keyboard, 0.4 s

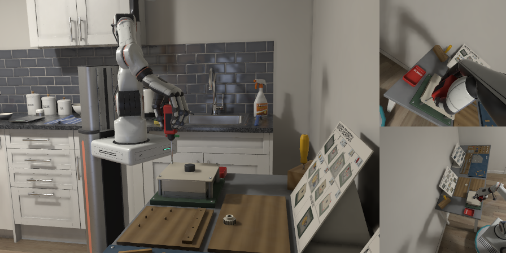R -77 237 1425, 3 100 -2, 98 -3 -21, 35, tips 22 39 176, 30 95 178, 6 95 178, -17 88 173, -39 91 155. Base. Camera 471, 0 17 99, 100 2 0

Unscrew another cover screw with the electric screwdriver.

> a13 r23 s59 x15
